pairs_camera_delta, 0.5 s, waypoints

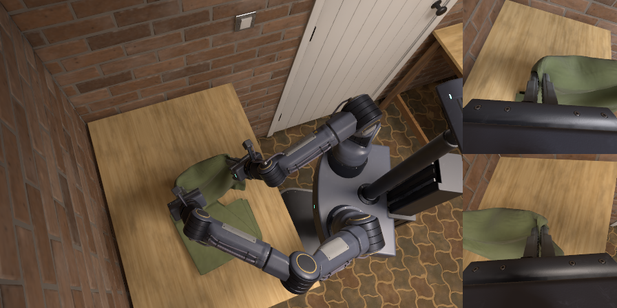R -3 26 1239, -56 -13 82, 74 -52 42, 4. L -172 127 1186, -34 -33 88, 87 -46 17, 6. Base. Camera 1448, 6 -39 -92

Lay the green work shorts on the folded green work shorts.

R: position x=-11 y=+38 z=-1 rotation rx=+1.1 ry=+0.3 rz=+4.0 grip=-4 | L: position x=-19 y=+28 z=+2 rotation rx=+0.9 ry=-0.5 rz=+3.8 grip=+1 | base forward=+0 left=+0 turn_left=+0.0
